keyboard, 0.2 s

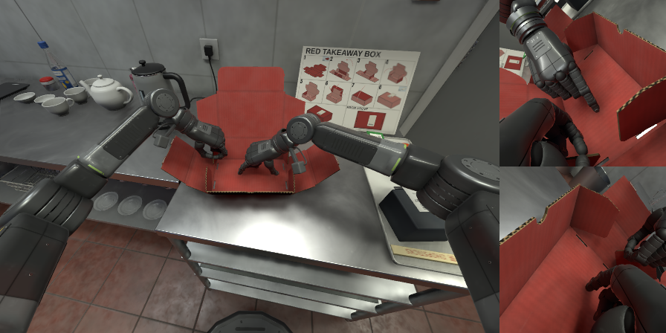R 24 465 412, -3 98 18, -100 -4 1, 76, tips 15 -17 120, 15 103 124, 6 44 74, -10 40 66, -21 39 60. L -112 425 438, 1 99 13, -100 0 1, 0, tips 16 -36 106, 19 -50 107, 7 -46 63, -10 -43 56, -22 -42 51. Base. Head 0 38. Camera 1276, 0 73 69, 100 0 0

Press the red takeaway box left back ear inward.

R> x15 L> r6 thumb -4 12 6 index -2 -9 7
